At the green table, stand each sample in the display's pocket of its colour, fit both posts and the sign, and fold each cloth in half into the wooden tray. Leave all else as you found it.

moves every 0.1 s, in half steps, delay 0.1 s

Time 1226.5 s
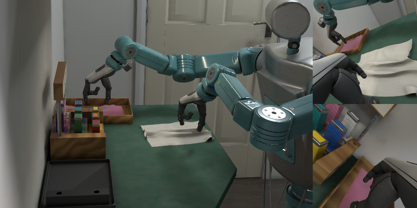C518 R452631650500600500401500486034t515513624i515580626m506543574e532609693 L534632603501600509581504442034t515487624i515420625m506457575e575599516

L492492457503464497500
L490492457503462497500
L492492457503464497500
L491490459503466499500e513488484
L491490459503466499500e512486488
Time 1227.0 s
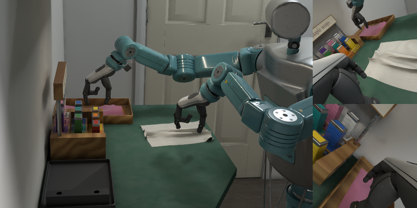C518 R452631650500600500401500486034t515513624i515580626m506543574e532609693 L531630591500599513596504472034t515487624i515420625m506457575e580598511

R500500500 L491492461502466496500
L492494462503468497500
L493494465503470499500
L495492467503472499500
L493492471501474498500
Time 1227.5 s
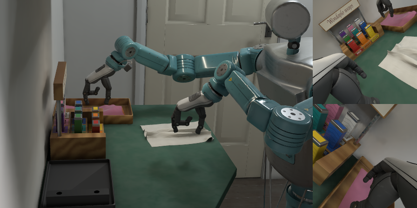C518 R452631650500600500401500486034t515513624i515580626m506543574e532609693 L529628581497599516600502502034t515487624i515420625m506457575e583596507

L495494472501476498500
L495496476501480498500
L496496479501482498500
L496496483501484498500
L497496486503488499500
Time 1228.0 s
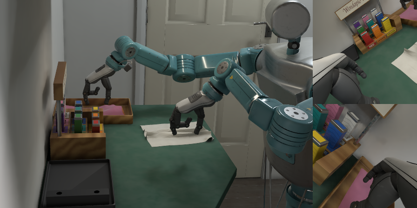C518 R452631650500600500401500486034t515513624i515580626m506543574e532609693 L528626574496599516598500522034t515487624i515420625m506457575e584595506

L498498490500492500500
L499500493500496500500
L499500497500498500500
hold
hold
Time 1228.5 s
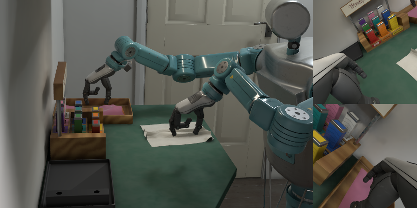C518 R452631650500600500401500486034t515513624i515580626m506543574e532609693 L527626572495598517596500527034t515487624i515420625m506457575e584595506

hold
R501500498
R502500496 B501498500
R503500493 B501497500
R505502493 B501496499
R507500490 B502495499
R508500486 B503494499
